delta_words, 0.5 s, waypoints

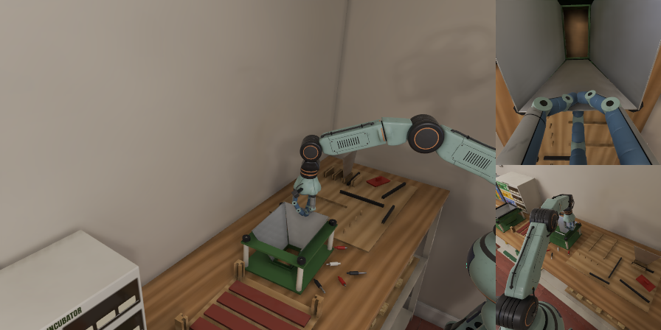R 220 774 1218, -1 100 0, -43 0 90, 1, tips 0 -8 146, 7 1 145, -9 5 147. Base. Camera 1739, 1 44 90, 100 -2 0

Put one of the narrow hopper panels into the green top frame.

R right 1 down 2 away 1 tipaway 0 open 2t500493500i504505499m499501498 B500500500
